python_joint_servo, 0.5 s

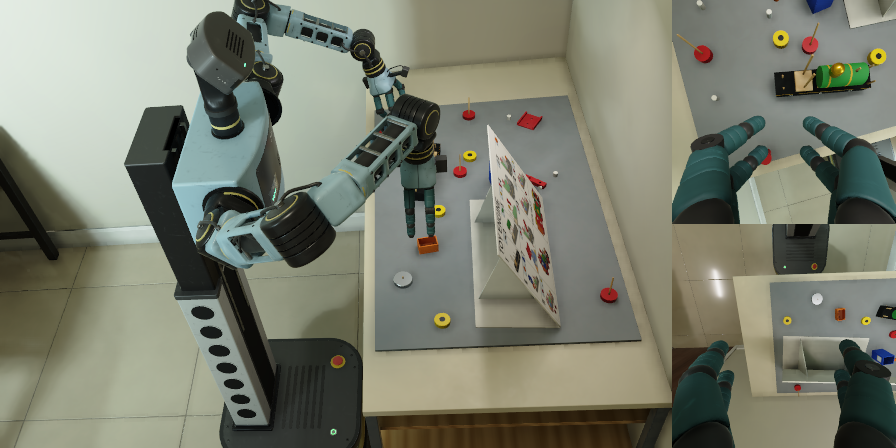R joints 136 35 -114 100 -54 90 147, 432 -130 1203, 0 0 -100, 0 100 0, 112, tips 19 -66 131, 19 66 131, -19 66 131, -19 -66 131. L joints 65 109 -88 111 -84 46 -107, 369 505 944, 34 -9 -94, -26 -97 0, 38, tips 19 27 131, 19 -27 131, -19 -26 131, -19 26 131. Torso joints 758. Base. Camera 450 -1116 2213, -13 68 -72, 99 6 -13
right.servo_j([2.368, 0.614, -1.986, 1.745, -0.937, 1.563, 2.561])
right.gripper.move(0.112)
right.move_thumb(0.019, -0.066, 0.131)
right.move_index(0.019, 0.066, 0.131)
right.move_middle(-0.019, 0.066, 0.131)
right.move_ring(-0.019, -0.066, 0.131)
left.servo_j([1.128, 1.905, -1.542, 1.933, -1.458, 0.806, -1.864])
left.gripper.move(0.038)
left.move_thumb(0.019, 0.027, 0.131)
left.move_index(0.019, -0.027, 0.131)
left.move_middle(-0.019, -0.026, 0.131)
left.move_ring(-0.019, 0.026, 0.131)
torso.move(0.758)
base.move(0.000, 0.000, 0.000)

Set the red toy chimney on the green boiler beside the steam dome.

left.servo_j([0.994, 1.866, -1.695, 1.829, -1.694, 0.532, -1.317])
left.gripper.move(0.036)
left.move_thumb(0.019, 0.026, 0.131)
left.move_index(0.019, -0.026, 0.131)
